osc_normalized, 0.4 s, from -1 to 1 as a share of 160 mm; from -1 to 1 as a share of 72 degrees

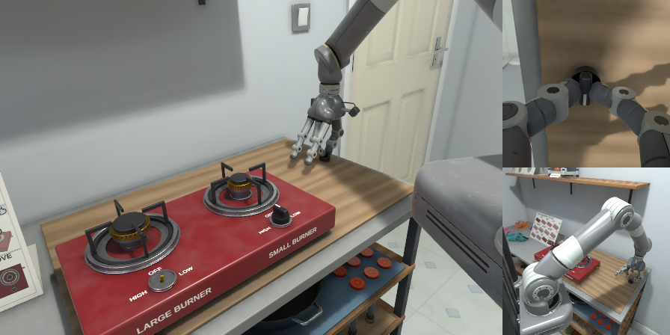R 664 136 870, -3 4 -100, -52 86 5, 6, tips 0 -17 175, 30 108 170, 0 12 176, -30 108 170. Base. Camera -275 455 1289, 90 -8 -43, -12 -99 -6

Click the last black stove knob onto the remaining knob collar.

[-0.048, 0.040, 0.340, 0.000, 0.000, 0.000, 1.00, 0.000, 0.000, 0.000, 0.000, -0.017, 0.009, 0.000, 0.000, 0.000, 0.000, -0.019, 0.010, 0.000, 0.000, 0.000]
